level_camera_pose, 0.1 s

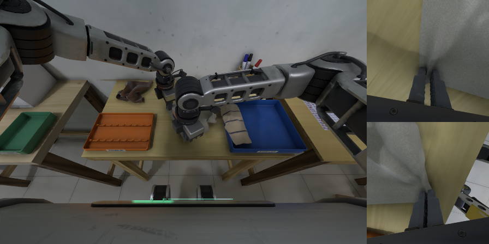R 12 405 209, 0 100 0, 50 0 -87, 2. L -67 432 378, 0 100 0, 45 0 -89, 10. Base. Head 0 56. Camera 445, 0 83 56, 100 0 0
R503601302500600500550500413002 L483608345500600500545500411010 B500500500 E500500

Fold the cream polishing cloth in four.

R503601302500600500550500413000 L483608345500600500545500411007 E499499
